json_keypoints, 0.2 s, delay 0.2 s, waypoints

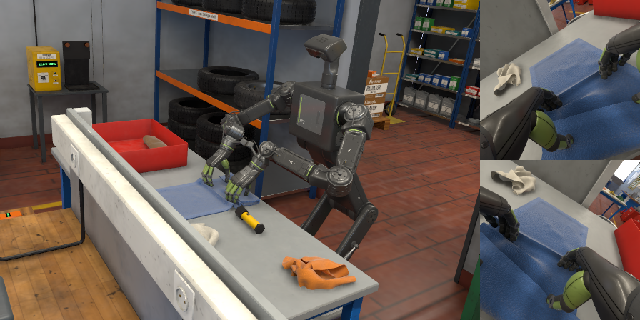R 487 -78 871, -6 17 -98, 100 0 -6, 62, tips 15 9 124, 21 84 125, 4 89 125, -12 90 122, -28 87 109. L 483 67 871, -7 -18 -98, -100 1 7, 63, tips 15 -9 125, 21 -86 125, 4 -89 125, -12 -91 121, -28 -88 109. Base. Camera 1439 1481 1670, -52 -78 -36, -84 53 8
{"right": {"points": [494.4, -98.8, 988.7, 445.9, -78.6, 873.2, 528.2, -78.4, 868.2], "thumb": [15.0, 9.2, 124.1], "index": [20.9, 84.2, 125.4], "middle": [4.3, 89.2, 124.8], "ring": [-12.2, 90.1, 121.6], "little": [-27.9, 87.4, 109.1]}, "left": {"points": [491.7, 88.6, 988.5, 441.6, 67.8, 873.7, 524.4, 66.8, 867.7], "thumb": [14.8, -9.3, 124.5], "index": [21.2, -85.6, 125.4], "middle": [4.2, -88.8, 124.7], "ring": [-12.5, -90.5, 121.0], "little": [-27.8, -87.7, 109.4]}, "base": [0.0, 0.0, 0.000]}

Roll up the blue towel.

{"right": {"points": [492.8, -100.3, 984.6, 441.3, -80.0, 869.5, 528.5, -79.7, 863.7], "thumb": [15.0, 7.0, 124.1], "index": [20.9, 86.0, 125.4], "middle": [3.2, 92.8, 125.9], "ring": [-13.1, 90.9, 121.4], "little": [-27.7, 88.7, 109.1]}, "left": {"points": [488.5, 89.1, 985.5, 436.7, 68.4, 870.5, 524.4, 67.5, 864.7], "thumb": [14.8, -10.0, 124.4], "index": [21.2, -87.4, 125.4], "middle": [3.8, -92.8, 125.4], "ring": [-12.8, -88.7, 121.8], "little": [-27.8, -87.3, 109.4]}, "base": [0.6, 0.3, 0.000]}
